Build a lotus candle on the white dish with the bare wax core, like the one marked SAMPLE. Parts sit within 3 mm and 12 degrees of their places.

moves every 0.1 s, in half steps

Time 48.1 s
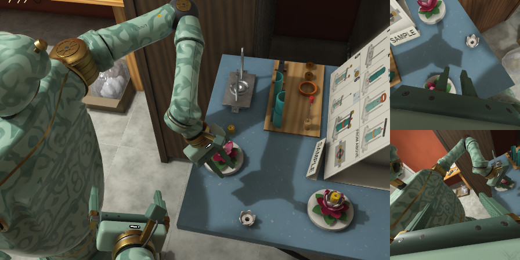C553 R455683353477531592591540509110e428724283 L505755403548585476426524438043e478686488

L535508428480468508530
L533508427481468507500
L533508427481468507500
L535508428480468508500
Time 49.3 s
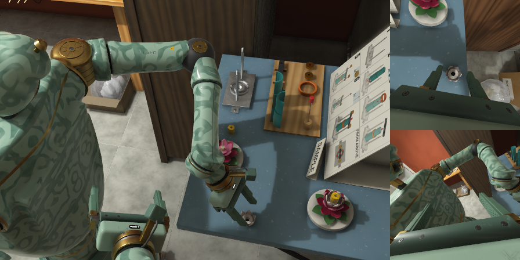C553 R455683353477531592591540510110e428724283 L517763377548585477456500410057e488699461

hold
hold
hold
L500508500499500497500
L500518500e500506496
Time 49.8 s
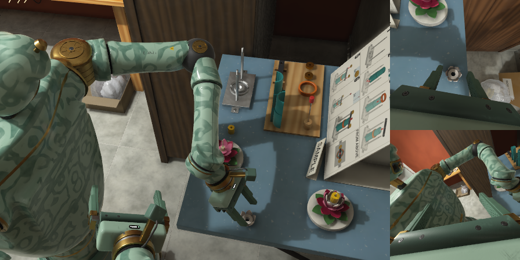C553 R455683353477531592591540510110e428724283 L517764377549584476456500410057e488700461

L500528500
L501528498
L500524500
L499514502
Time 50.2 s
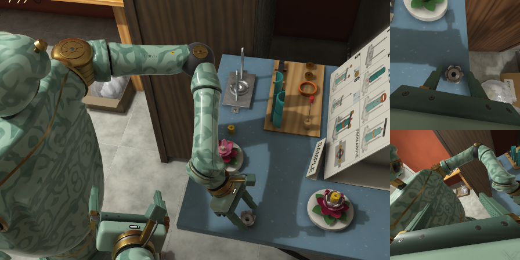C553 R455683353477531592591540509110e428724283 L517770377549584476456500410057e487703460

L497506501
hold
L500500500
hold
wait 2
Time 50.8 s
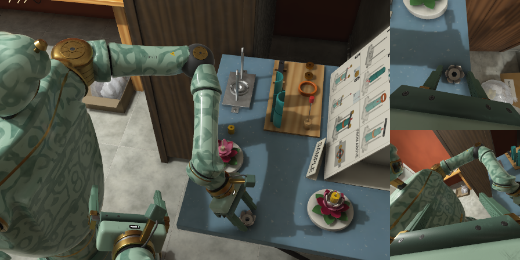C553 R455683353477531592591540510110e428724283 L517771377549584476456500410057e487703460

L498498499498500499460
L498498499498500499460
L499500502500500500460
L499500502500500500490
L499490502500498500490
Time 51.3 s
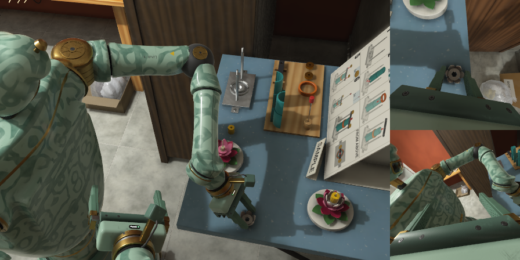C553 R455683353477531592591540510110e428724283 L517771377549584476456500410043e487704460

L500474500500500500490
L497450505500504500500
L492426521500508500500
L485424544500512500500
